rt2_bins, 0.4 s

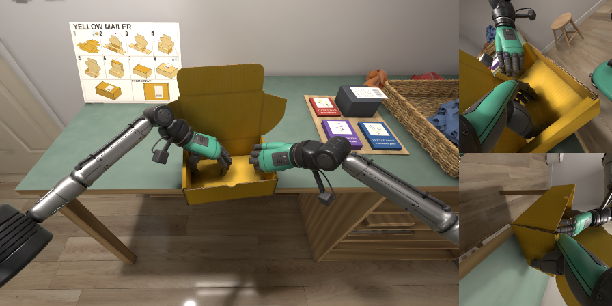R 529 -114 852, 73 -2 -68, -12 98 -16, 8, tips 13 47 124, 20 70 124, 4 69 124, -12 67 121, -27 71 109. L 497 58 837, 2 0 -100, -2 100 -1, 60, tips 14 -9 124, 20 -83 125, 4 -85 125, -13 -85 121, -27 -87 109. Base. Head 0 41. Camera 123 0 1319, 68 0 -73, 0 -100 0

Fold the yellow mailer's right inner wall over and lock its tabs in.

0 129 125 122 128 128 128 254 128 128 128 128 128 128 128 128 128 128 128 128 128 128 128 128 128 128 128 128 128 96 128 128 128 128 128 128 128 128 128 128 128 128 128 128 128 128 128 128 128 128
